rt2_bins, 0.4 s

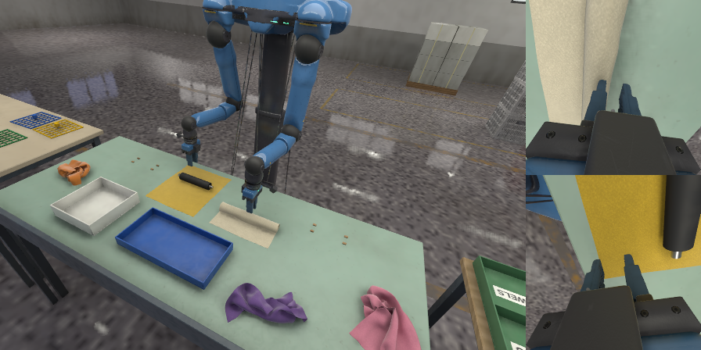R 283 -265 51, 0 0 -100, 100 0 0, 32. L 446 177 52, 0 0 -100, -100 0 0, 22. Base. Camera 1198 520 824, -75 -31 -58, -42 90 8

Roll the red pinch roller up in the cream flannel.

0 128 128 128 128 128 128 168 140 128 129 128 128 128 195 128 128 128
